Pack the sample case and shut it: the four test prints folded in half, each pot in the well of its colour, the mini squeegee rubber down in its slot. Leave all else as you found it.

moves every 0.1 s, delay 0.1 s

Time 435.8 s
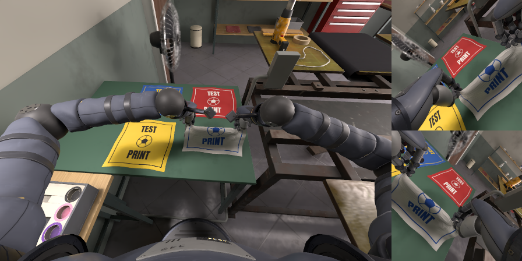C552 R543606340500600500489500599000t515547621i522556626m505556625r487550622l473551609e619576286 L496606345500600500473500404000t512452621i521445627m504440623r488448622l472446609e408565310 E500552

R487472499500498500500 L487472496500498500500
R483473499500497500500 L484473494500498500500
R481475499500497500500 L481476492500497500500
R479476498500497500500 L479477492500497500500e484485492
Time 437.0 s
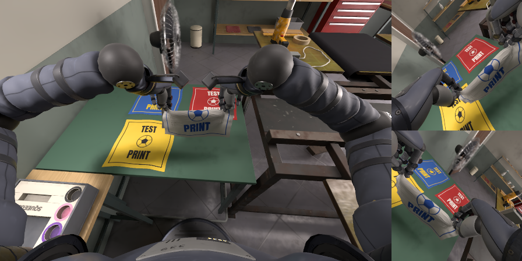C552 R526581338500600501481500598000t515547621i522555626m505556625r487549622l473551609e603567305 L478581338500600500481500402000t512452621i521445627m504440623r488448622l472446609e395552303 E500552

hold
hold
hold
hold
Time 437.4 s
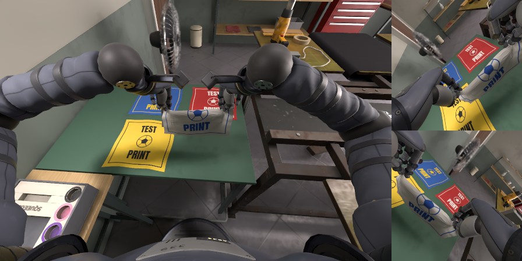C552 R525581338500600501481500598000t515547621i522555626m505556625r487549622l473551609e603567305 L478581338500600500481500402000t512452621i521445627m504440623r488448622l472446609e395552303 E500552

hold
hold
hold
hold
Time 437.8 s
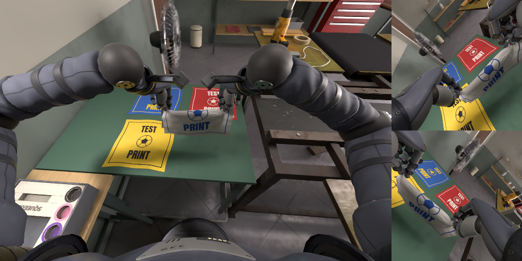C552 R525581338500600501481500598000t515547621i522555626m505556625r487549622l473551609e603567305 L478581338500600500481500402000t512452621i521445627m504440623r488448622l472446609e395552303 E500552

hold
hold
B500500502
B500500508
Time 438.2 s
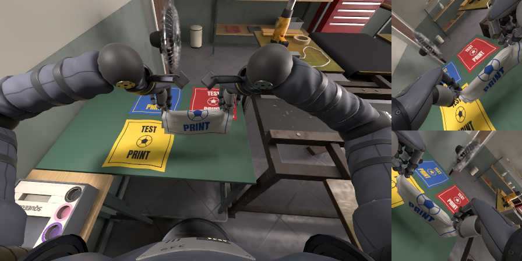C552 R525581338500600500481500598000t515547621i522555626m505556625r487549622l473551609e603567305 L478581338500600500481500402000t512452621i521445627m504440623r488448622l472446609e395552303 E500552

B500500518
B500500529
L498500500500499499500 B500500538
B500500546
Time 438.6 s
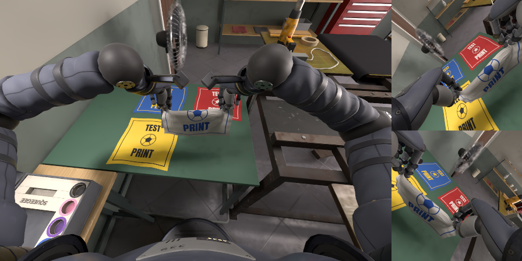C552 R525581338500600501481500598000t515547621i522555626m505556625r487549622l473551609e603567305 L478581338499600500481500402000t512452621i521445627m504440623r488448622l472446609e394552303 E500552

L498500499 B500500553
R499500500 B500500560
B500500567
B500500572
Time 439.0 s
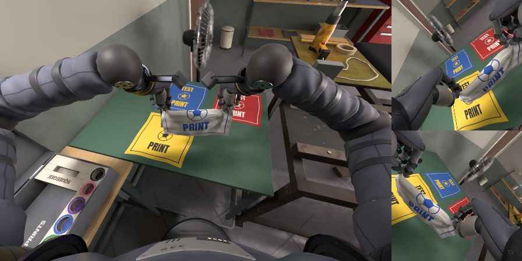C552 R525581338500600500481500598000t515547621i522555626m505556625r487549622l473551609e603567305 L477581338500600500482500402000t512452621i521445627m504440623r488448622l472446609e394552302 E500552

B500500576
R499499499 B500500579
B500500581
Li498525488 B500500581
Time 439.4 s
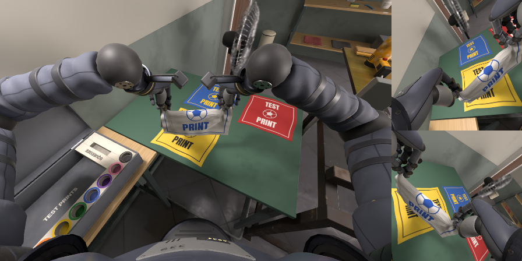C552 R525581338500600500481500598000t514547621i522555626m505556625r487549622l473551609e600567308 L477581338500600500482500402000t512451621i521445627m504440623r488448622l472446609e392552299 E500552

B500500581
B500500580
B500500577
B500500573
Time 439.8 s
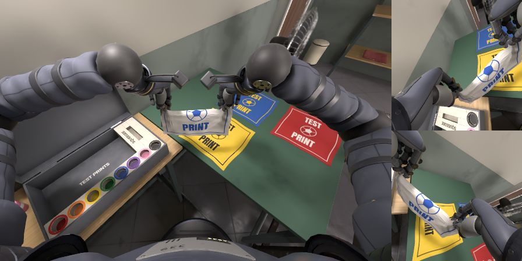C552 R525581338500600500481500598000t514547621i522554626m505556625r487549622l473551609e600567308 L477581338500600500482500402000t512451621i521445627m504440623r488448622l472446609e392552299 E500552

B500500568
B500500562
R501500500 B500500555
B500500548
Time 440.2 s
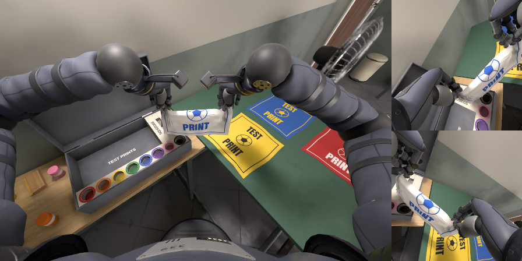C552 R525581338500600500481500598000t514547621i522554626m505557625r487549622l473551609e601567307 L478581338501600500482500402000t512451621i521446627m504440623r488448622l472446609e393552300 E500552

B500500540
L501499500 B500500531
R502500499i497480491 B500500521
B500500511
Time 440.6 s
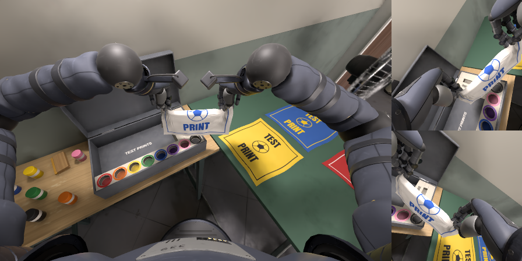C552 R525581338500600500481500598000t514547621i522554625m505557625r487549622l473551609e603567305 L478581338501600500482500402000t512451621i521446627m504440623r488448622l472446609e394552302 E500552

L502500500
Rm500490495 B500500501
B500500502
B500500505
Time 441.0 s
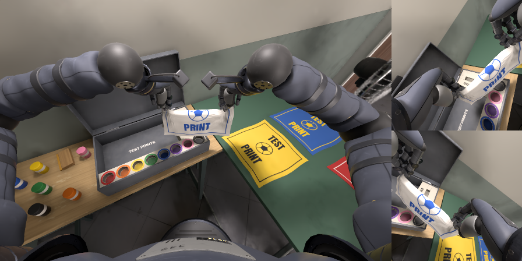C552 R525581338500600500481500598000t514547621i522554626m504557625r487549622l473551609e603567305 L478581338500600500482500402000t512451621i521446627m504440623r488448622l472446609e395552303 E500552

B500500506
Ri498479490 B500500508
B500500509
B500500510
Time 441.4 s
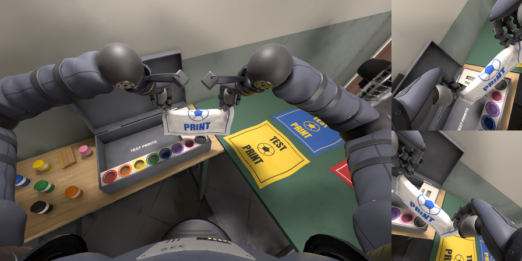C552 R525581338500600500481500598000t513547621i521554626m503556625r487549622l473551609e603567305 L478581338500600500482500402000t512451621i521446627m504440623r488448622l472446609e394552302 E500552

B500500511
B500500513
Rt507525486 B500500514
B500500515
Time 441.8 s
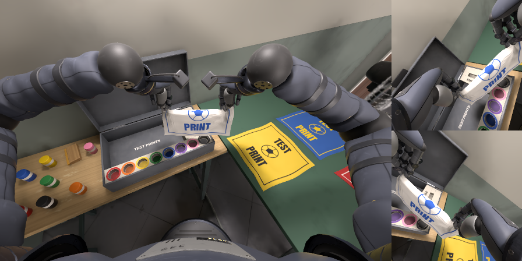C552 R525581338500600500481500598000t513547621i520554626m503556625r487549622l473551609e603567305 L478581338500600500482500402000t512451621i521446627m504440623r488448622l472446609e395552303 E500552

B500500515
B500500516
B500500516
B500500517
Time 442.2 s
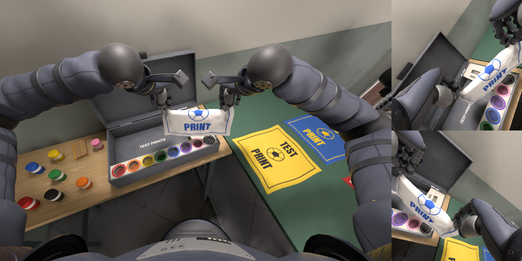C552 R525581338500600500481500598000t513547621i520554626m503556625r487550622l473551609e603567305 L478581338500600500482500402000t512451621i521446627m504440623r488448622l472446609e394552302 E500552

B500500518
B500500518
B500500518
Rr500499500 B500500518
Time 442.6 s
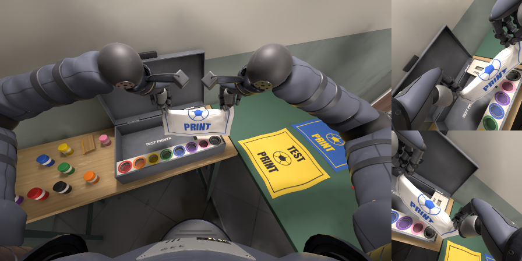C552 R525581338500600500481500598000t512547621i520554626m503557625r487549622l473551609e603567305 L478581338500600500482500402000t512451621i521446627m504440623r488448622l472446609e394552302 E500552

B500500518
B500500517
B500500516
B500500516
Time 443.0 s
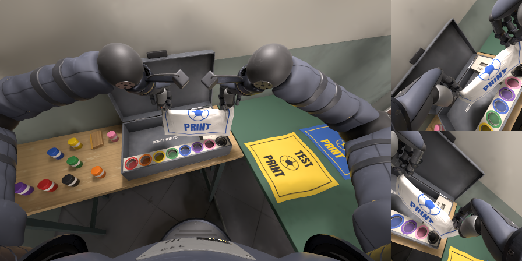C552 R525581338500600501481500598000t512547621i520554626m503557625r487549622l473551609e603567305 L478581338500600500482500402000t512451620i521446627m504440623r488448622l472446609e394552302 E500552

B500500515
B500500515
B500500514
B500500513
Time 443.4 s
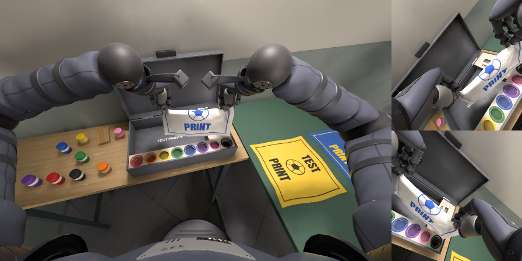C552 R525581338500600501481500598000t512547621i520554626m503557625r487549622l473551609e603567305 L478581338500600500482500402000t512451620i521446627m504440623r488448622l472446609e395552303 E500552

B500500511
B500500510
B500500508
B500500507
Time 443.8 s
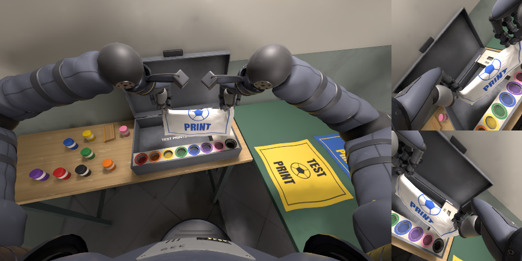C552 R525581338500600501481500598000t512547621i520554626m503557625r487549622l473551609e603567305 L478581338500600500482500402000t512451620i521446627m504440623r488448622l472446609e394552302 E500552

B500500506
B500500505
hold
hold
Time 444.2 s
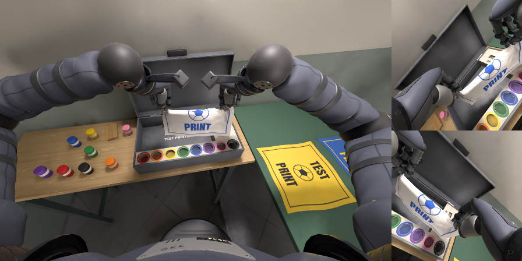C552 R525581338500600501481500598000t512547621i520554626m503557625r487549622l473551609e603567305 L478581338500600500482500402000t512451620i521446627m504440623r488448622l472446609e395552303 E500552

hold
hold
hold
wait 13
R496499503500499500500 L496499501501499500500
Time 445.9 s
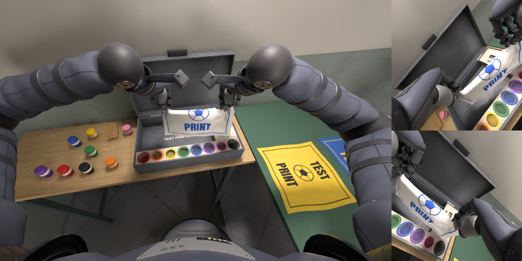C552 R525581338500600501481500598000t512547621i520554626m503557625r487549622l473551609e603567305 L478581338500600500482500402000t512451620i521446627m504440623r488448622l472446609e395552303 E500552

R492499506501498500500 L492499503
R488499509502497500500 L488499506501498500500
R484498513502497500500 L484499508502496500500
R479498517503496500500 L480498509503495500500
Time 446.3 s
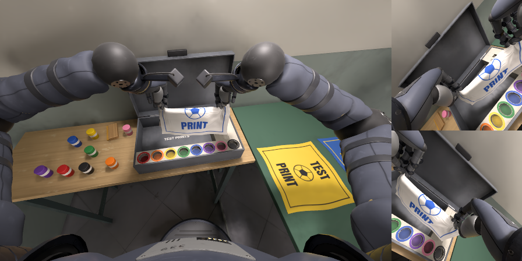C552 R520581342500600502477498597000t512547621i520554626m503557625r487549622l473551609e599567307 L473581340500600502485502401000t512451620i521446627m504440623r488448622l472446609e391552300 E500552

R476497519503495501500 L476498510503495501500
R475497520503495501500 L475497511503495501500
R475498520504494500500 L475497512504495501500
R476499521504494500500 L476499513504494500500
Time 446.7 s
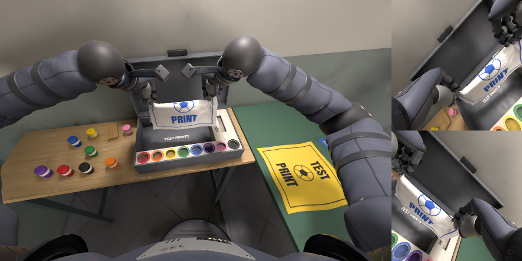C552 R511580350499600506471494595000t512547621i520553626m503557625r487549622l473551609e593566311 L464580345499600506492506401000t512451620i521446627m504440623r488448622l472446609e387552296 E500552

R478500523504494501500 L478501515504495500500
R483504525505497501500 L483505519504497501500
R488509526505499501500 L488509523505498501500
R493514524505500501500 L493513523505500501500
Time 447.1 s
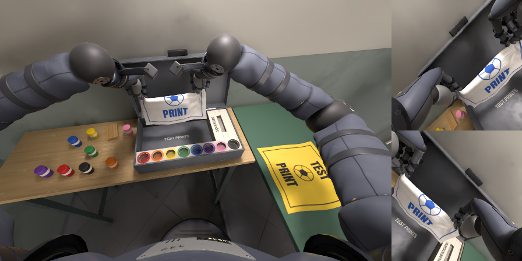C552 R502581362498599513465487593000t512547621i520553625m503557625r487549622l473551609e584567314 L455582354498599513498513401000t512451620i521446627m504440623r488448622l472446609e383555291 E500552

R497517521504500501500 L495517521504500501500e501506500
R498520515503500501500 L497521515e499505499
R499523509 L499522508502500500500e499508498
R500524504 L500523504
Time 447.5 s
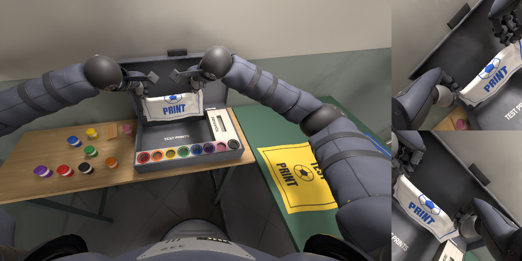C552 R500590369497599517465483592000t512547621i520553625m503557625r487549622l473551609e583572313 L453590361497599517497517401000t512451620i521446627m504440623r488448622l472446609e382558291 E500552

R500523501e504509496 L500523501
R501522498 L500521498499500500500
R501519495499500500500 L501519495
R502516491497500500500 L502517491497500500500
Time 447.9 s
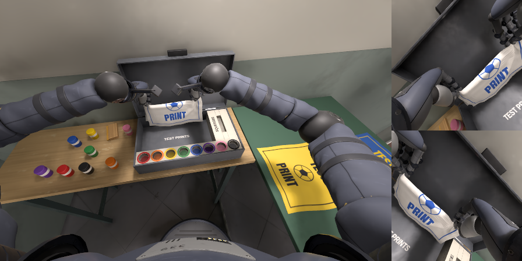C552 R500599368497599516465484592000t512547621i520553625m503557625r487549622l473551609e585576311 L454599360497599516497516401000t512451620i521446627m504440623r488448622l472446609e382562290 E500552

R503513487495500499500 L502514487495500499500
R503511485495500499500 L502511485495500499500
R503511484495500499500 L502510484495500499500
R503511484495500499500 L503510484495500499500
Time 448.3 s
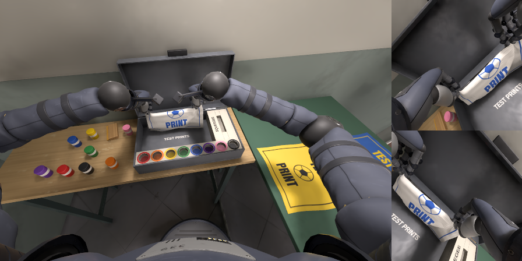C552 R501604363498599510465490593000t512547621i520553625m503557625r487549622l473551609e586578310 L455604355498599510497510401000t512451620i521446627m504440623r488448622l472446609e382563289 E500552

R503510484495500499500 L503510484495500499500
R502511485494500499500 L503511484495500499500
R502512486494500499500 L502512485495500500500
R503513486495500499500 L502513486494500500500
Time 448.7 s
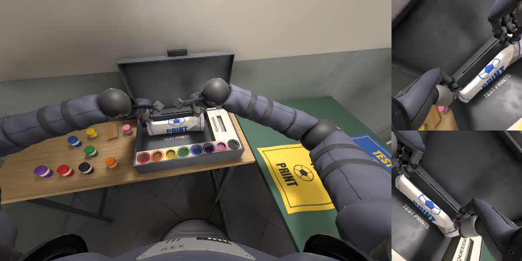C552 R503610355500600501465499594000t512548621i520553626m503557625r487549622l473551609e587581309 L456610347500600502497502400000t512451620i521446627m504440623r488448622l472446609e381565287 E500552

R503513486495500499500 L503513486494500499500
R503513486494500499500 L503513486494500499500
R502513486494500499500 L502513487495500499500
R502514487495500499500 L502514487495500499500e499501498
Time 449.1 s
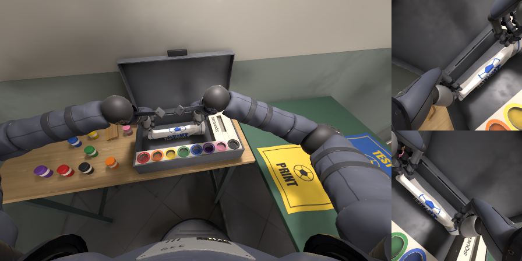C552 R504616349501600493465507593000t512548621i520553626m503557625r487549622l473551609e588583307 L457616341501600493497493400000t512451620i521446627m504440623r488448622l472446609e381567286 E500552

R502515488496499499500 L502515487496500499500
R502515489497499499500 L502514489497500499500
R502514489497500500500 L502515489496500500500
R502514489497500500500 L501515489496500500500
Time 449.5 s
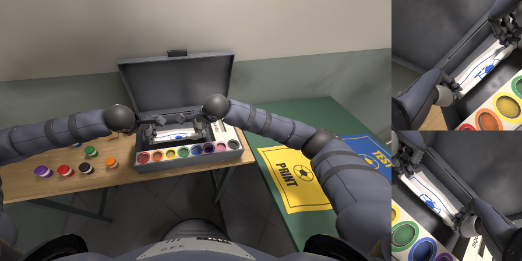C552 R505622343502599488465512593000t512548621i520554626m503557625r487549622l473551609e589587305 L458622335502599487497488401000t512451620i521446627m504440623r488448622l472446609e381569286 E500552

R502514490497500499500e503503497 L501514490497500500500
R502512492497500499500 L501512492498500500500
R501510494 L502510493498500499500
R501508495498500500500 L501507495
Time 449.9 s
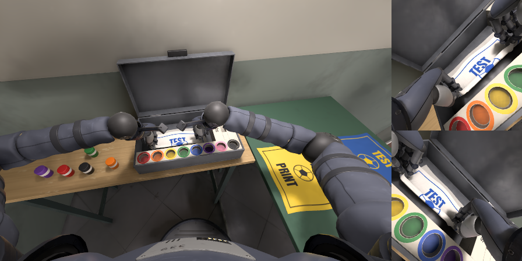C552 R505627340503599484465516592000t512548621i520554626m503557625r487549622l473551609e590588304 L458627332502599484497484401000t512451620i521446627m504440623r488448622l472446609e381571285 E500552

R501505496 L500505496499500500500
hold
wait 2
Rt507521489i499482492m501490496r500502500l499501500 Lt507479489i498522491m500505499r500499500l500499500
Rt505506497i500494496m501497498r500508500l499506500 L500500500t505495497i499509496m500501500r500494500l500494500
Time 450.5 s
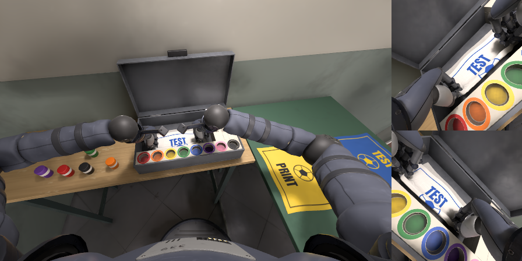C552 R505629339503598483465517592000t512548621i520554626m503557625r487549622l473551609e590589303 L459629331503598483497483402000t512451620i521446627m504440623r488448622l472446609e381572284 E500552

Rt503488502i499507499m501504499r500514501l498512500 Lt504513503i500495498m500497501r500493499l500490500
Rt501481504i497512500m501507500r501510500l500515500 Lt504520504i500489500m500495502r500489500l500492500
Rt503478504i498511500m501507500r500508500l502508500 Lt505522505i499486500r500491500l500493500
Rt501487503i499507501m500504501r500505499l501505500 Lt502514502i500491500l500495500
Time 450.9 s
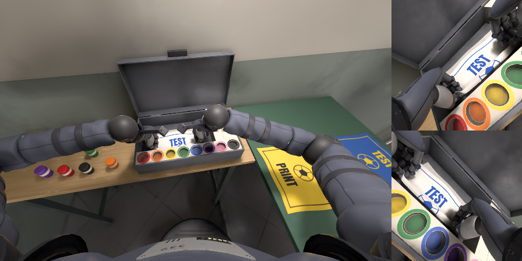C552 R505629339503598483465517592011t515535623i521562625m504562625r488561622l472564609e590589303 L459629331503598483497483402012t515465623i521439626m504436625r488439621l472437609e381572284 E500552

Rt500496500i500502500 Lt500504500i500499499
Ri500499500 Lt500502500
Rt500499500l500501500 Lt499501500
Ri500499500
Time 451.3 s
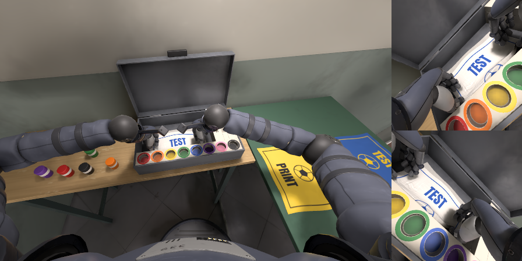C552 R505629339503598483465517592020t515530624i521566625m504565626r488565621l472567609e590589303 L459629331503598483497483402021t515471624i521434625m504435626r488435622l472433609e381572284 E500552

Rt500497501
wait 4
Lt500499500
L500499500
R500497500 L500497500
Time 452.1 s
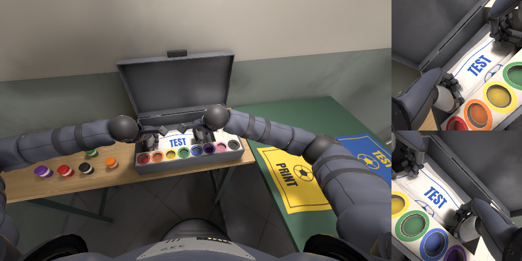C552 R505629339503598483465517592021t515528625i521565625m504565626r488565621l472567609e590589303 L459629331503598483497483402021t515471624i521435625m504435626r488435622l472433609e381572284 E500552

R500494500501500500500 L500494500501500500500
R500491500 L500491500
R500489500502500500500t500501500 L500489501502500500500
R500486501 L500487501
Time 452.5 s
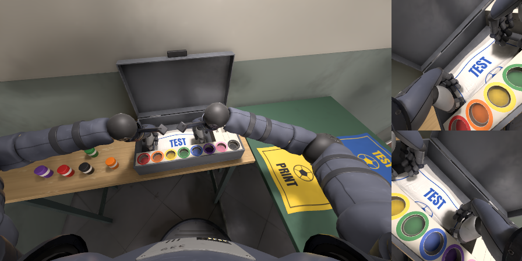C552 R505626339503599485465515592022t515528625i521565625m504565626r488565621l472567609e590588304 L459626331503599485497485401021t515471624i521435625m504435626r488435622l472433609e380571284 E500552

R500485501502500500500 L500485501502500501500
R500484501503500501500 L500484501503500501500
R500483502504500501500t500493500i500507500m500507500r500507500l500507500 L500483502504500501500t500508500i500493500m500493499r500492500l500492500
R500481502504500501500t500484500i500516500m500514500r500515500l501513500 L500481502504500501500t500516500i500484500m500486499r500489500l500487500
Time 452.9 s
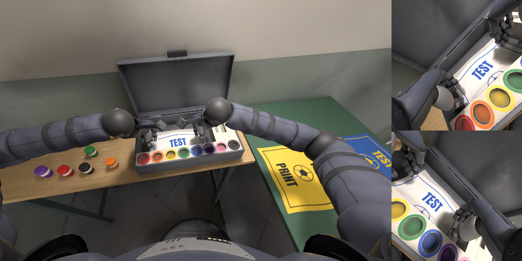C552 R505619340502599489465511593023t515528625i521566625m504566626r487566621l472568609e591585305 L458619332502599489497489401023t515472624i521434625m504434626r488433622l472431610e380568285 E500552

R499480502504500501500t500477500i500523500m500517500r500522500l499520500 L500479502504500500500t500523500i500477500m500483500r500482501l500480500
R499479503504500501500t500474500i500526500m500521501r500526500l500521498 L500479502504500500500t500526500i500474500m500479501r500478501l500480498e499489502
R499478503505500501500t500480500m500520500r500519500l500516497 L500478503505500501500t500520500m500479500r500481501l501484496
R500479502504500500500t500488499i500511499m500516499r500512500l501509497e501489505 L500480503504500501500i500490500r500485499l500489496
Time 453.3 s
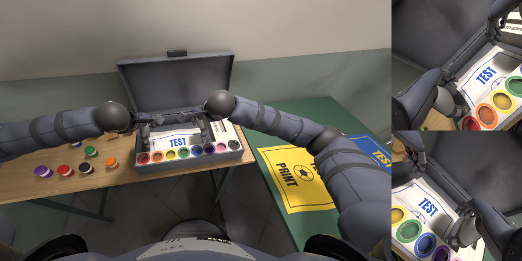C552 R505611341500600495465505593071t515503625i521592626m504587626r487592622l472591609e591583306 L458611333501600494497495400072t515497625i521408626m504413626r488412623l472409609e380565285 E500552

R500483502503500500500i500504500m500508499l500506497e500489505 L500483502503500501500l500494497
R499487501503500500500 L500486501503500500500i500499500
R500491501 L500491501502500500500
hold
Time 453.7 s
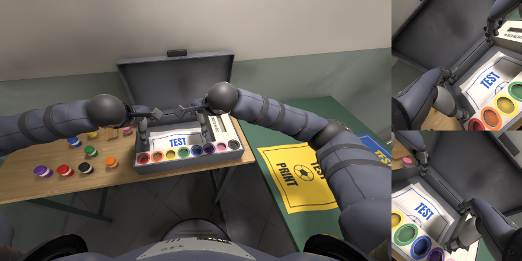C552 R505604342500600500465500594088t515495624i521599626m504598625r487599622l473596607e591579308 L458603334501600500497500400088t515505625i521402626m504402625r487401622l472401605e379562286 E500552

hold
L500500500
hold
R500501500t500509500i500494500m500493500r500493500l500492503 L500501500t500493500i500507500m500508500r500507500l500519504
R499502501t500513500i500489500m500488500r500488500l500488503 L500502501t500488500i500511500m500512500r500512500l500523504
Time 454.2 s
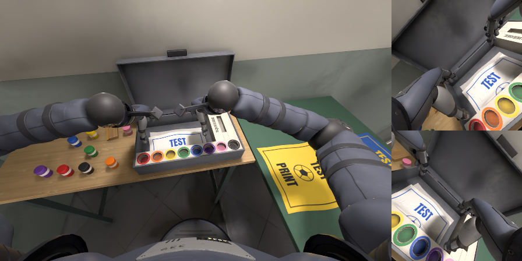C552 R505603342500600500465501594088t515495624i521599626m504598625r487599622l473595607e591578308 L458603334500600500497500400088t515505625i521402626m504402625r487401622l472402605e379562286 E500552

R499504503t500513500i500490500m500488500r500489500l500487502 L499505503i500510500m500512500r500512500l501520503
R499507505t500512500i500490500m500488500r500489500l499491500 L499507505t500490499i500510499m500512500r500511500l501513500
R499509506t500512500i500490500m500488500r500488500 L499509506t500490500i500511500m500512500r500512500l500506500
R499511507t500511500i500490500m500488500r500488500l499494499 L499511507t500489500i500511500m500512500r500512500l500505500
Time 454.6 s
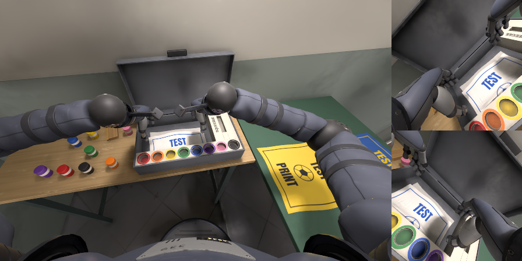C552 R504606344500600499465501594054t515513624i521583626m504581626r487582622l472579610e590579308 L458606336500600500497500400056t515489624i521418625m504420625r488418622l473428609e380563286 E500552

R499512508t500510500i500490500m500488500r500488500l500491499 L499512508t500489500i500512500m500512500r500512500
R498512508t500509500i500487500m500495500r500493500l500497500 L499512508t500490500i500511500m500505500r500505500
R499512508t500502500i500493500m500494500r500494500l500496500 L499512508t500491500i500505500m500505500r500505500
R499513508t500503500i500494500r500496500 L498513508t500497500i500504500m500503500r500504500
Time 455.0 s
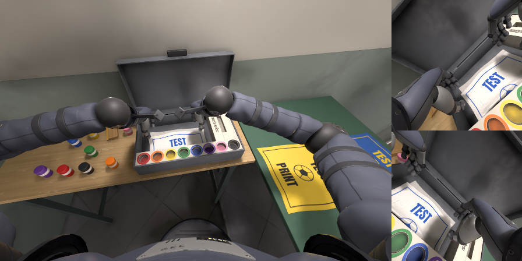C552 R504611347500600499465501594032t515523624i521571626m504571626r487571622l472573609e590581307 L457611339500600500497500400034t515478624i521430625m504429625r488428622l473430609e380565286 E500552

R499513507i500497499m500498499 L498513508t500497500
R499513506t501512498i500491498m500497499 L499513506t500494499i500505499
R499514504t500501500i500498500m500499500 L500513504t500498500i500501500
R499514502t501509498i500496499m500497500 L500514502
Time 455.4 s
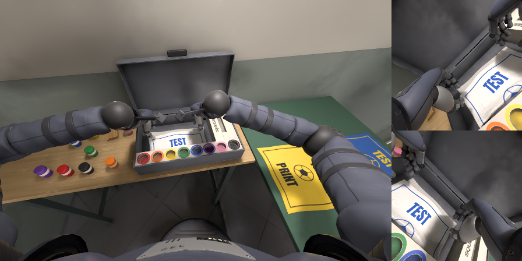C552 R503617350501600499465501594020t516530624i521563625m504567625r487568622l472570609e589584306 L457617342500600500497500400024t515472624i521434625m504432625r488432622l473430609e381568286 E500552

R500514501t499496501i500504501m500501501 L500515501
R500514501m500501500 L500514500
R500514500 L499514500e502502500
R500514499 L500514500
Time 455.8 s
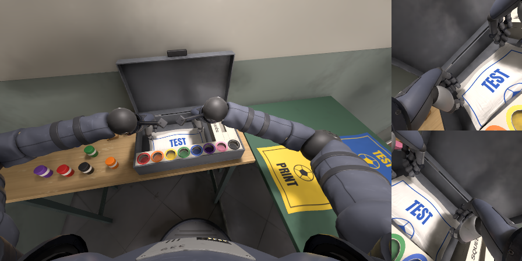C552 R503623351500600499465501594025t515527624i521567626m504567625r487568622l472570609e589587305 L457624342500600499497499400026t515473624i521433625m504432625r488432622l473430609e381570285 E500552

R500513500 L500513500
R500513500 L500513499
R500513500 L500512500
R500512500 L500512500
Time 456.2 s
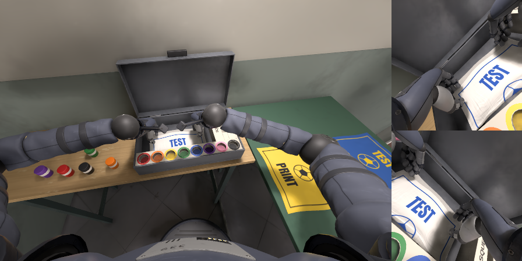C552 R503629351500600500465501594026t515526624i521567626m504567625r487568622l472570609e589590303 L457629343500600500497500400026t515473624i521433625m504432625r488432622l473430609e382573285 E500552

R500510500e502502498 L500510500
R500508500e502500499 L500508500
R500505500 L500505500
R500503500 L500503500
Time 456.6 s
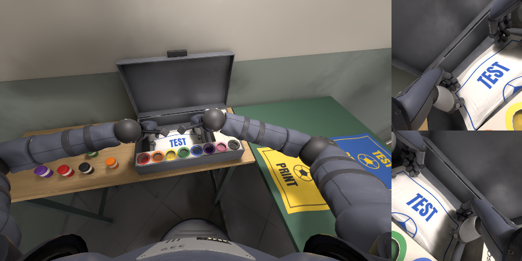C552 R503633351500600500465500594026t515526624i521567626m504567625r487568622l472570609e589591303 L457633343500600500497500400026t515473624i521433625m504433625r488432622l473430609e382574285 E500552

hold
hold
R500502501 L500502501m501500500
R500502502 L500502502i500499500
R500501503500500500500 L499502505
